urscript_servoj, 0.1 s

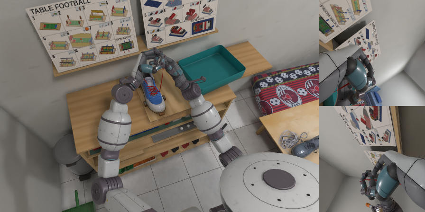R joints 64 5 -14 97 134 -29 24, 797 -5 1147, -20 59 78, 98 17 13, 7, tips 24 39 133, 26 77 135, 9 54 93. L joints 82 29 -26 102 105 -34 48, 788 1 1194, -23 -96 19, -97 19 -17, 0, tips 24 -49 133, 28 -65 136, 9 -56 78. Torso joints 315. Base. Camera 176 271 1826, 51 -20 -84, -37 -93 0
servoj([1.1206, 0.0811, -0.2358, 1.6973, 2.3310, -0.5094, 0.4270]) # right
rq_move(240) # right
set_thumb([0.024, 0.039, 0.133]) # right
set_index([0.026, 0.077, 0.135]) # right
set_middle([0.009, 0.054, 0.093]) # right
servoj([1.4247, 0.4999, -0.4547, 1.7774, 1.8373, -0.6008, 0.8449]) # left
rq_move(255) # left
set_thumb([0.024, -0.049, 0.133]) # left
set_index([0.028, -0.065, 0.136]) # left
set_middle([0.009, -0.056, 0.078]) # left
set_torso([0.315])
set_base([0.000, 0.000, 0.0000])

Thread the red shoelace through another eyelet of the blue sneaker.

servoj([1.1346, 0.0735, -0.2527, 1.7026, 2.3173, -0.4829, 0.4365]) # right
servoj([1.4251, 0.4998, -0.4555, 1.7774, 1.8364, -0.6004, 0.8457]) # left
set_thumb([0.025, -0.053, 0.131]) # left
set_index([0.029, -0.060, 0.133]) # left
set_base([0.000, 0.000, 0.0002])
